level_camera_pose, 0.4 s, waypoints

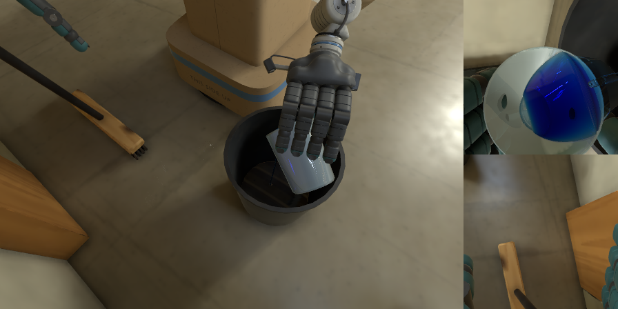R -433 337 426, 7 91 -40, -77 -20 -60, 156, tips 0 -96 181, 43 93 184, 14 93 184, -14 93 184, -43 93 184. L 115 458 261, -24 49 -84, 14 87 47, 84, tips 0 59 180, 43 -51 183, 14 -51 183, -14 -51 183, -43 -51 183. Camera 833, -6 88 47, 100 7 0
R392584357507591460423480440156t500500500i500500500m500500500r500500500l500500500 L529614315476549416514587547084t500500500i500500500m500500500r500500500l500500500

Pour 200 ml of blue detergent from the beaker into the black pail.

L528615316475543413518590540070t500478498i500509499m500510499r500509499l500509499
